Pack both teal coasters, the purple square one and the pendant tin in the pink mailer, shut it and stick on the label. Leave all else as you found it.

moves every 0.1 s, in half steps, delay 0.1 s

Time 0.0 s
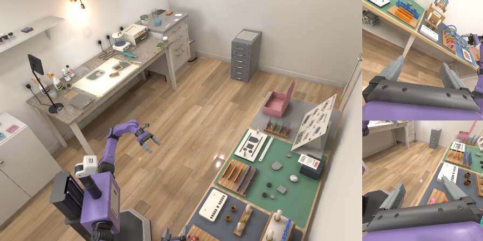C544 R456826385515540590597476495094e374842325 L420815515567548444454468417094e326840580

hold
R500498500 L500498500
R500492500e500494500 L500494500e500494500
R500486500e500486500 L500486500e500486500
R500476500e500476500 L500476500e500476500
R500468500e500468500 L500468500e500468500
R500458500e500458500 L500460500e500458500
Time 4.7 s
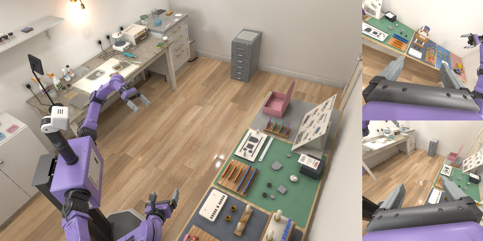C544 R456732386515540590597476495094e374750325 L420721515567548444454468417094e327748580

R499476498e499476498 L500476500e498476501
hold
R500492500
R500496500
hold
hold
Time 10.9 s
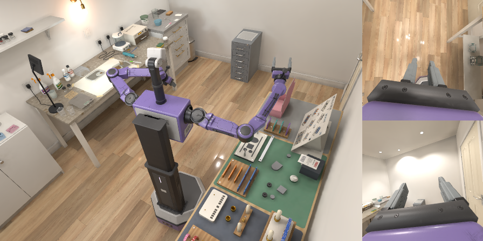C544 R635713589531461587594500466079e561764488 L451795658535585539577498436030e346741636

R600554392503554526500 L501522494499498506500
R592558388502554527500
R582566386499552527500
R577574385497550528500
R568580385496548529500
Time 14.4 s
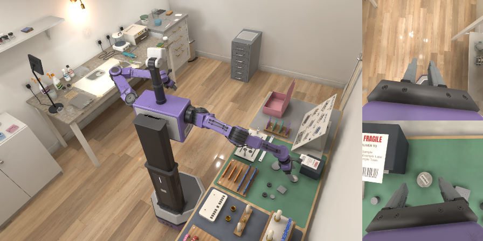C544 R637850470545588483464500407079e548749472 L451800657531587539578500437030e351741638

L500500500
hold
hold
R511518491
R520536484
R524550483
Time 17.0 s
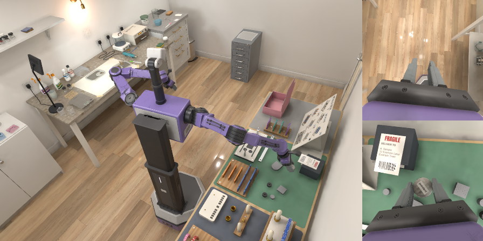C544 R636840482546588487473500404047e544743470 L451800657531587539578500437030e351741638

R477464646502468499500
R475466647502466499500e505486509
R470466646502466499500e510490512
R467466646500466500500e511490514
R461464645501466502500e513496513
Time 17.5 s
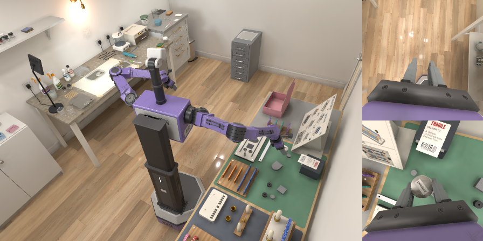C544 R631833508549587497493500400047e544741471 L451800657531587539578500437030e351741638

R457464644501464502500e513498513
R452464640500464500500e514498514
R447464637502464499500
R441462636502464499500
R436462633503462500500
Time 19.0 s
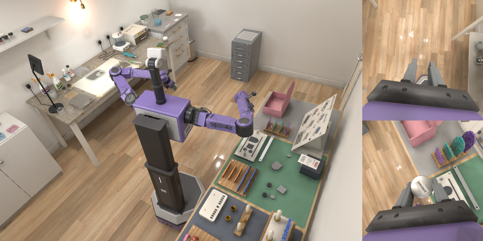C544 R585809588537587534567500426047e559749486 L451800657531587539578500437030e351741638

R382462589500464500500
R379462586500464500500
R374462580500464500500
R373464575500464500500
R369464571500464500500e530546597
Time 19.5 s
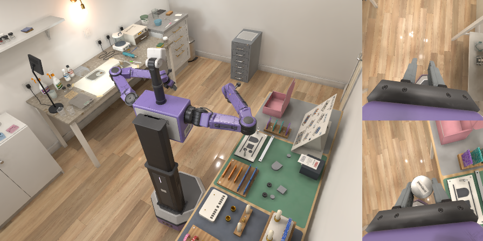C544 R561802605527587541584500445047e567760501 L451800657531587539578500437030e351741638

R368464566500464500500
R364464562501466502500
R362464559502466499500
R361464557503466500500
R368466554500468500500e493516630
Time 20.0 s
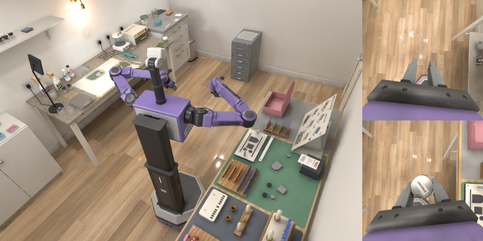C544 R533794618517587547594500467047e570767525 L451800657531587539578500437030e351741638

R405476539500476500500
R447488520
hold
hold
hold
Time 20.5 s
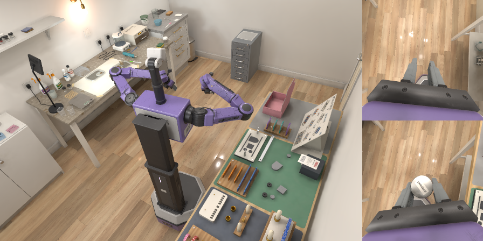C544 R521791623512587549597500477047e569768537 L451800657531587539578500437030e351741638

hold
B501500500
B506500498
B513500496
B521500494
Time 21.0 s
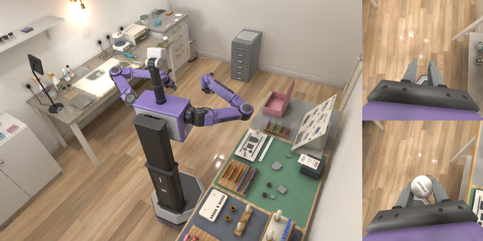C544 R522791623512586549597500477047e570768538 L452799659531586539578500437030e352741641

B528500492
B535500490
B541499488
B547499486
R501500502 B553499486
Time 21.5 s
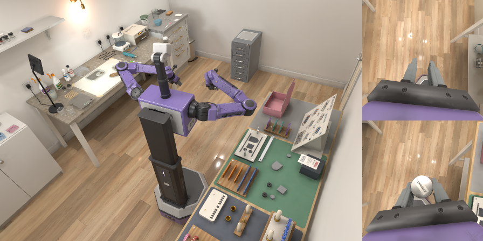C544 R533791636514587548596500473047e578768549 L464799674533587538575500434030e364741659

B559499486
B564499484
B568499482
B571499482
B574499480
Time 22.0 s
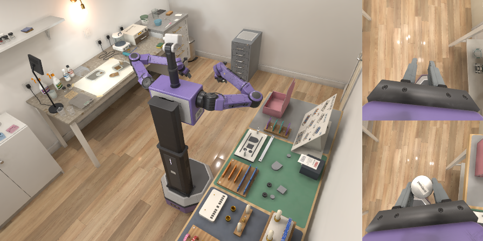C544 R551791657516587547595500468047e590768565 L484800697535587536572500431030e380741684

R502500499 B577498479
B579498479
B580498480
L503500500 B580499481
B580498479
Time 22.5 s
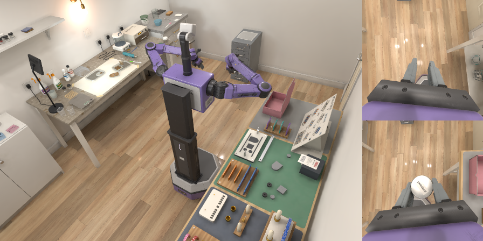C544 R581792685520587546592500461047e614768592 L517800730537587533566500425030e415741728

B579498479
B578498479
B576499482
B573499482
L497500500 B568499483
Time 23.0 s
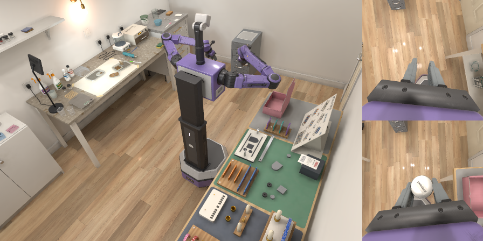C544 R606792706522587545589500455047e631768609 L546800755539587531561500421030e441741757

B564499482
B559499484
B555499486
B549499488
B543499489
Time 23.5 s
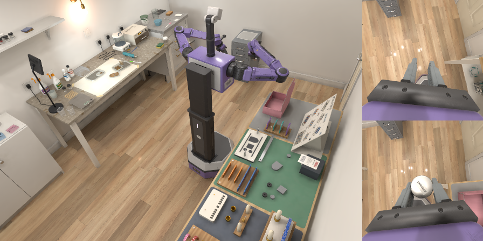C544 R629792722525587543587500450047e649768625 L572800776541587529557500418030e468741784

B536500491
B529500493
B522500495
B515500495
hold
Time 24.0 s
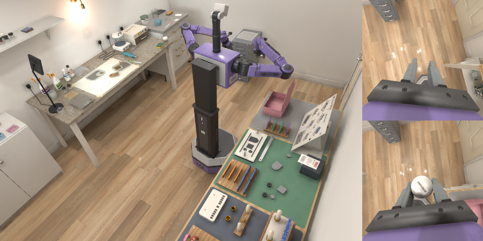C544 R642792731526587543585500448047e661768634 L586800786542587527555500416030e484741799

B502500496
B500500490
B500500480
B500500470
L506500501 B500500462
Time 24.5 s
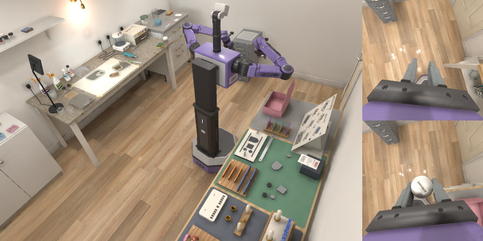C544 R644791726528587541583500444047e659768629 L590800784543587526551500414030e490741801

L504500499 B500500454
R500500497 B500500446
B500500438
L500500497 B500500432
B500500426
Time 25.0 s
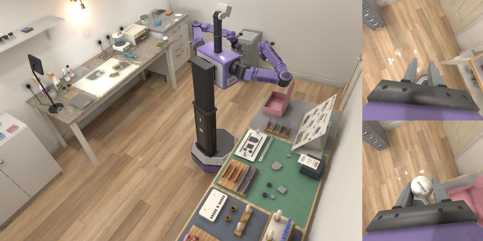C544 R651792707535587536573500431047e651768611 L608800773547587518536500407030e509741806

R502500499 B500500421
B500500417
R500498497 B500500414
L499498498 B500500411
B500500409
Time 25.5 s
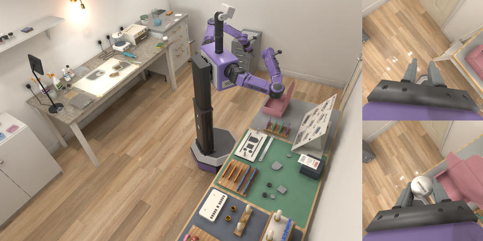C544 R656792673543587525551500414047e630768582 L632800748550587505509500400030e545741808

B500500409
B500500409
B500500411
B500500413
B500500417
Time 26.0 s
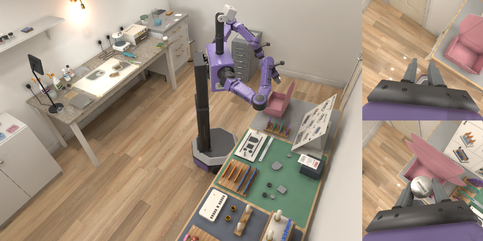C544 R648791632549587509519500402047e589768553 L651800711548587488475500403030e592741794

B500500422
B500500427
B500500434
R500500503 B500500440
B500500448
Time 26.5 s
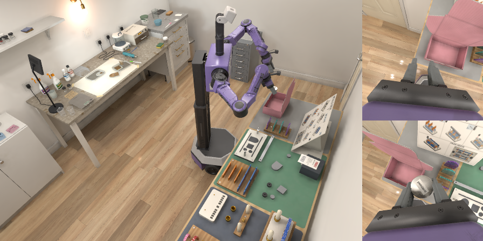C544 R635791608550587498497500400047e563768544 L656800683544587477454500411030e616741780

L500500503 B500500455
B500500464
B500500474
B500500483
R503500503 L501500504
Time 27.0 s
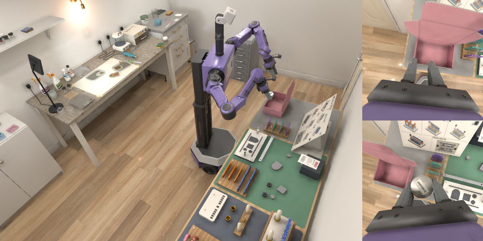C544 R625792595549587491483500401047e543768541 L656800667541587472442501418030e631741766

hold
hold
hold
hold
hold
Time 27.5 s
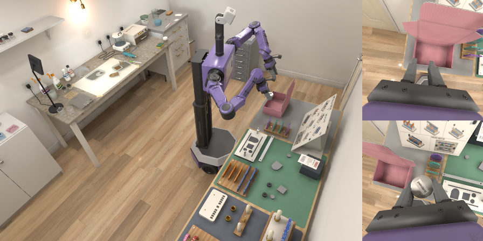C544 R626792595549587491483500401047e543768541 L656800667541587471442500419030e631741766

R523522531500504500500 L524510519501520502500
R546544563500508500500 L547522539501538502500
R568562592500510500500 L568532558503556503500
R576566603500512500500 L576536567503560503500
R578566604500512500500 L577534569503562503500
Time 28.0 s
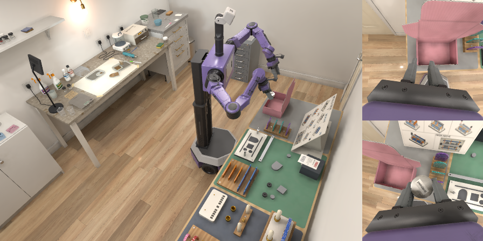C544 R632798604548587489479500402047e553770545 L663803673533587465427501432030e627745772

R574568600500512500500e610532578 L573534564504562502500
R573568598500512500500e602536587 L572532563504562502500
R573568598502512499500 L568532561504560502500
R575568601502512499500 L550522545501544502500
R575568601502510499500 L529512526
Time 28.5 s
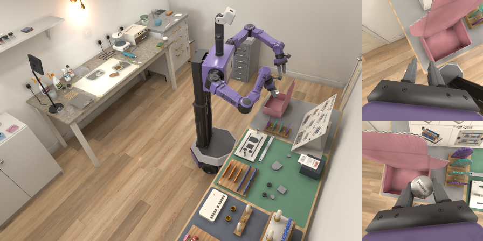C544 R648812624547587485470499404047e575776561 L678810686514589457405500468030e622751779

R574568600500510500500
R570568595500510500500
R565572586502510499500
R561578577502510499500
R552586561
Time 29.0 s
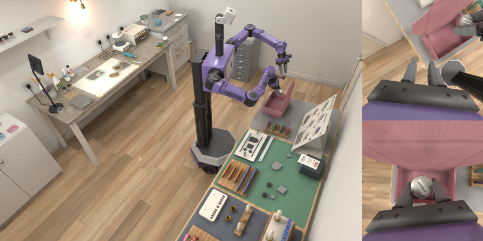C544 R662826643545588482463499407047e589782583 L680811688511589456403500475030e623751778

R544594544502506499500
R533600522e491554559
R525606508
R517610496
R513606494
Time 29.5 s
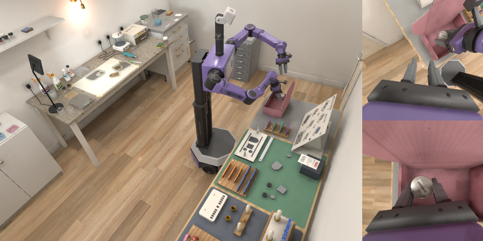C544 R671848651544588480460500408047e589793600 L680811688511589456403500475030e623751778

R509584492
R505556496500500500515
R502528496
hold
R499504498
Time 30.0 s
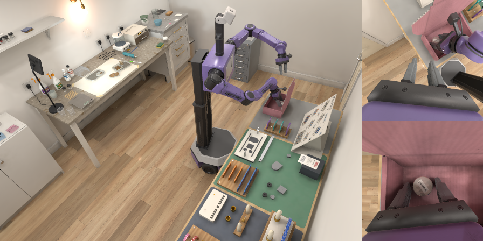C544 R672860650544587480460500408062e587797604 L680811688511589456403500475030e623751778

hold
hold
hold
R500454500
R497408500
R493372495500496500500
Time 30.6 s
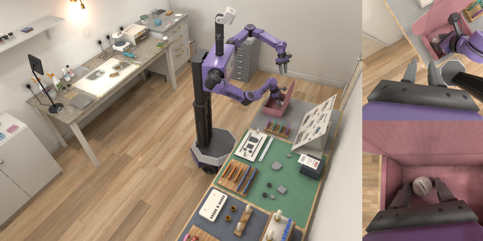C544 R672857650544587480460500408062e587797603 L680811688511589456403500475030e623751778

R484372487501492502495e514450445
R468396464500478503500
R452424438499466506491
R432452411496452508500
R422468396498444510496
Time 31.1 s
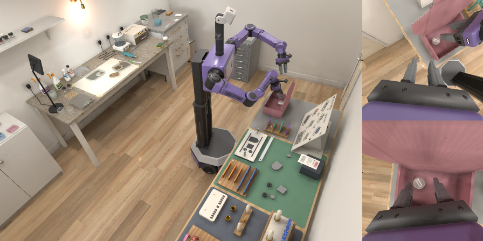C544 R667836644545588486472499404053e589788590 L680811688511589456403500475030e623751778

R416476388498440510500
R413480388498438510496e395490366
R410482387498438510500
R412480386498438510495
R415480386498438510500
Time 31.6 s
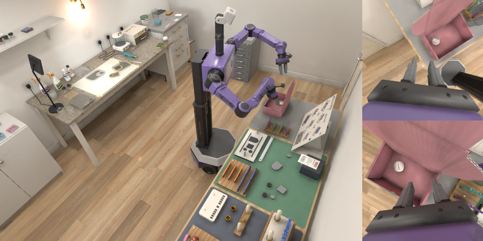C544 R650831622542591503513497401040e571786562 L680811688511589456403500475030e623751778

R420482387498438510500
R434484388498440510500
R453486389496440508496e415466456
R481486392496442508500
R508490393496444508500
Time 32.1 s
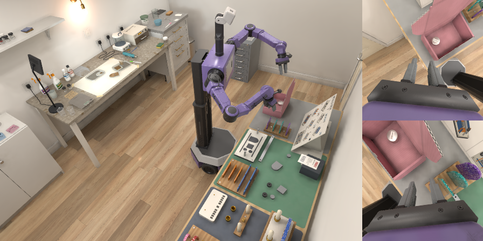C544 R636827597531593518557497418036e546777544 L680811688511589456403500475030e623751778

R542494396499448508500 L500500500
R567498399499452508500
R577510411498456507500
R571524426498464504500
R550548451497476503500
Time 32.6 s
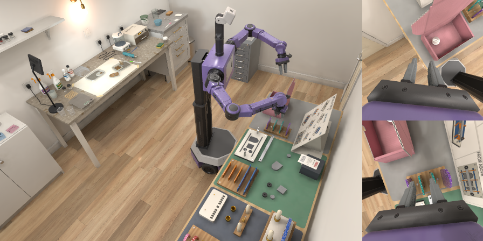C544 R647828578519595525581500441036e555774546 L680811688511589456403500475030e623751778

R527570473498488501500
R510576490
R500570497499498498500e503534510
R500550500
R500534500
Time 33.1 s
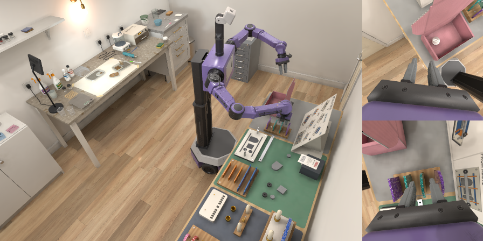C544 R650841574517595526584500446036e559779550 L680811688511589456403500475030e623751778

R500518500
hold
hold
hold
R500500500500500500464
hold
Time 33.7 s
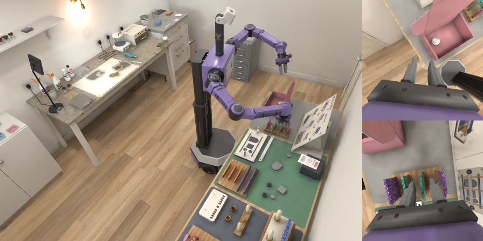C544 R651843574517595526584500445036e558780550 L680811688511589456403500475030e623751778

hold
hold
R500496500
R498478501
R498454501
R500418500
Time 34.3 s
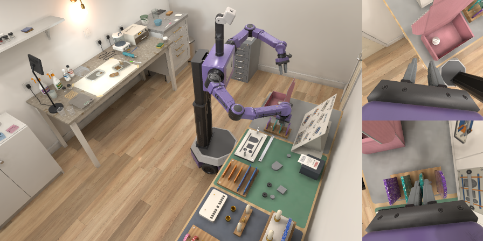C544 R651842574517595526584500445010e558779549 L680811688511589456403500475030e623751778

R498392501
R492384512499500498500
R482394528497500497500
R467422551495500494500e475482485
R455448571495500491500e466492484
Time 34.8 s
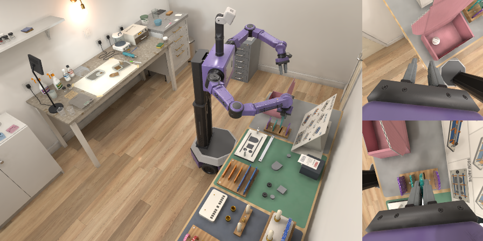C544 R649822577518595525584498445010e556770546 L680811688511589456403500475030e623751778

R445476591493500488500e466504487
R446492604491500486500e470504488
R460502613489500483500e492514499
R480504615488500482500
R510508616488500479500
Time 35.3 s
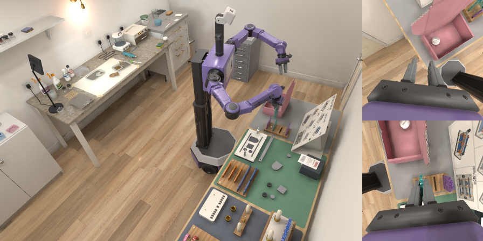C544 R640817595527594518583487446010e552772545 L680811688511589456403500475030e623751778

R532510616487500477500
R552512618485500476500
R564514616484500474500
R568518612484500474500e594520571
R566526603485500476500
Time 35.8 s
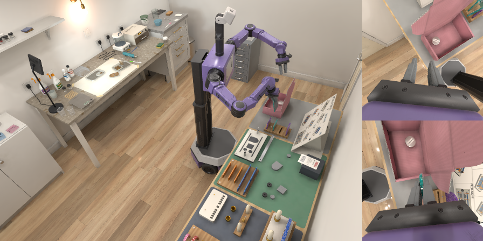C544 R646819617540591510580470447010e564774552 L680811688511589456403500475030e623751778

R561546584488500479500
R553566565490500485500
R547592539494500489500
R539610520
R531604503
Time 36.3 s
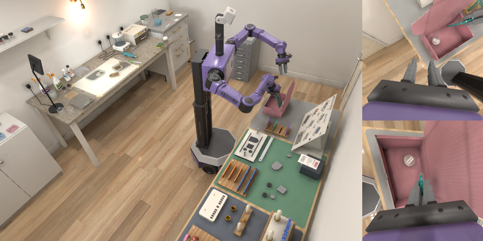C544 R659831634552585502575455451010e579782567 L680811688511589456403500475030e623751778

R523584494499500498510e498546523
R514550491499500498507
R506526492
R502508496500500500500
R499504498501500502512
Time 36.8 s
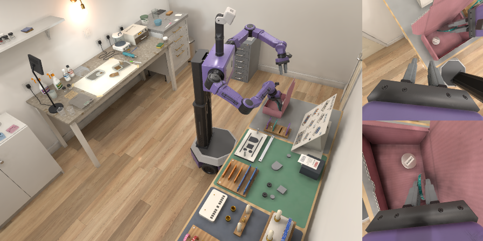C544 R663845634553585502574454451017e579787570 L680811688511589456403500475030e623751778

R494510502506500508500
R487520506511500517518
R475532513515500521500
R464540519516500526500
R459546523516500523500
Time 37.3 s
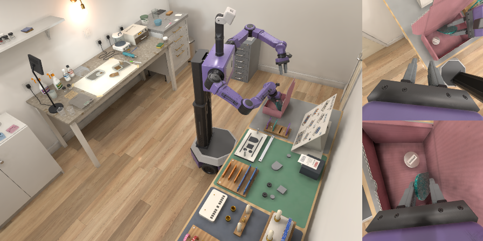C544 R661847635547588506577462449036e578789570 L680811688511589456403500475030e623751778

R462548520516500523500
R470548514514500520500
R478544511511500517500
R485530507507500512500
R489518506
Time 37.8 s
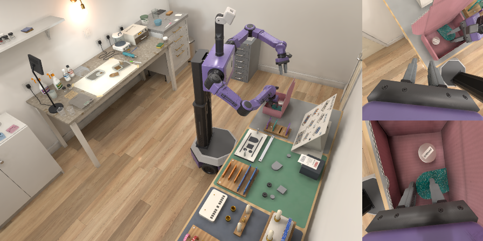C544 R654857638533593515582480446036e577793572 L680811688511589456403500475030e623751778

R493508504
hold
hold
hold
R500452500
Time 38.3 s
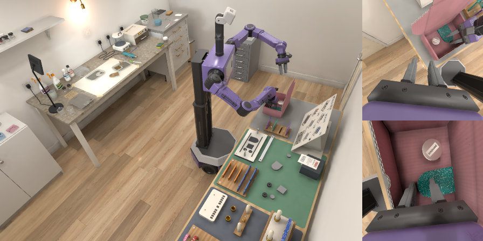C544 R653859639531594517582483445035e576794572 L680811688511589456403500475030e623751778

R499408498e508462481
R495374491e506446469
R485378479501500502500e497446461
R469406450503500503500e474456446
R454438419504500507500e449468431
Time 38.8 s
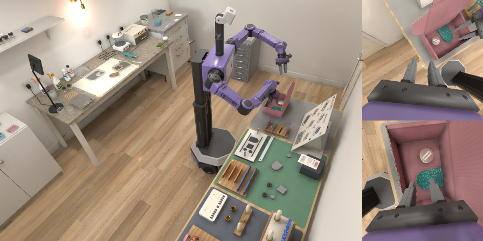C544 R652841637531594517582483445035e577787568 L680811688511589456403500475030e623751778

R440468392505500509500
R431484378506498511500
R429490372506498511500
R432492372506498511500
R442494372506500511500e400478445
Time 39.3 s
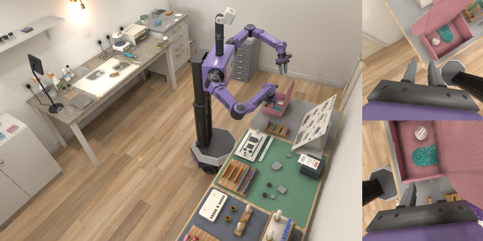C544 R638834613525595521583490445035e558780550 L680811688511589456403500475030e623751778

R456494373506500511500e413478457
R481498376506500511500e435482471
R508498380505500509500e470484486
R535508394505500509500
R549522411
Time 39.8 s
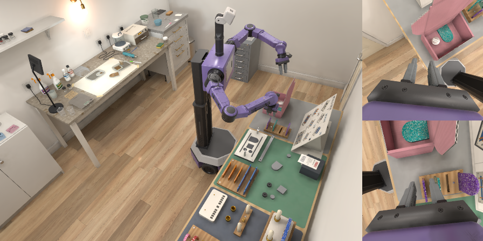C544 R634833591519595524584497445035e547777544 L680811688511589456403500475030e623751778

R543548442
R525570467501500502500
R508576488
R500570497
R500550500
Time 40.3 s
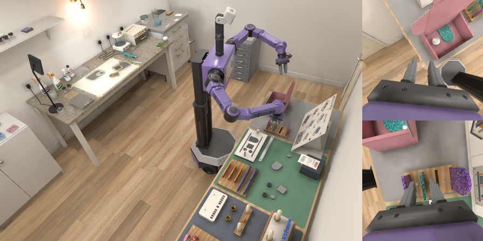C544 R640845581517595526584500445035e551780547 L680811688511589456403500475030e623751778

R500534500
R502518499
hold
hold
hold
